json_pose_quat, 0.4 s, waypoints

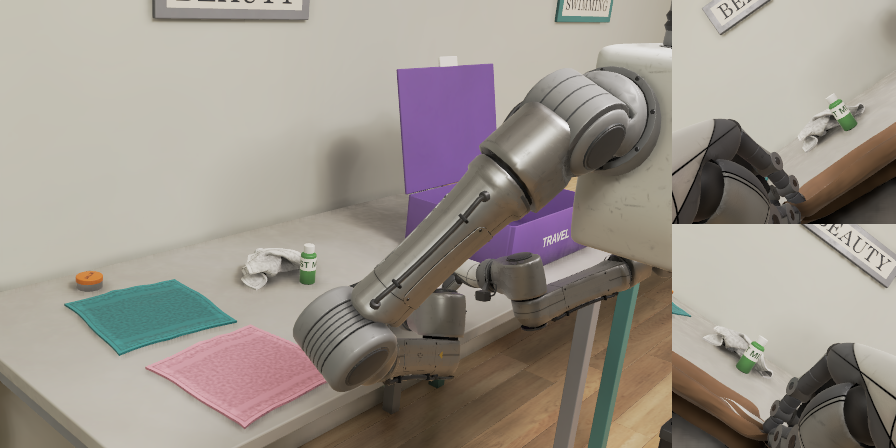R 515 -93 47, 56 5 -83, 83 0 56, 0, tips 19 51 132, 27 59 136, 6 57 135, -11 52 131. L 504 123 47, 56 -5 -83, -83 0 -56, 0, tips 19 -49 132, 28 -59 135, 6 -58 134, -11 -54 131. Base. Camera -357 1099 667, 66 -69 -31, -71 -71 7
{"right": {"position": [0.515, -0.093, 0.047], "rotation": [0.190, 0.672, 0.680, 0.223], "gripper": 0.000, "thumb": [0.019, 0.051, 0.132], "index": [0.027, 0.059, 0.136], "middle": [0.006, 0.057, 0.135], "ring": [-0.011, 0.052, 0.131]}, "left": {"position": [0.504, 0.123, 0.047], "rotation": [0.190, -0.671, 0.681, -0.222], "gripper": 0.000, "thumb": [0.019, -0.049, 0.132], "index": [0.028, -0.059, 0.135], "middle": [0.006, -0.058, 0.134], "ring": [-0.011, -0.054, 0.131]}, "base": [0.000, 0.000, 0.000]}

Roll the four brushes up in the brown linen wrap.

{"right": {"position": [0.503, -0.093, 0.036], "rotation": [0.225, 0.660, 0.669, 0.258], "thumb": [0.023, 0.082, 0.114], "index": [0.020, 0.036, 0.125], "middle": [0.006, 0.046, 0.129]}, "left": {"position": [0.492, 0.123, 0.035], "rotation": [0.221, -0.657, 0.673, -0.260], "thumb": [0.023, -0.080, 0.114], "index": [0.020, -0.037, 0.125], "middle": [0.006, -0.048, 0.129], "ring": [-0.011, -0.053, 0.131]}}
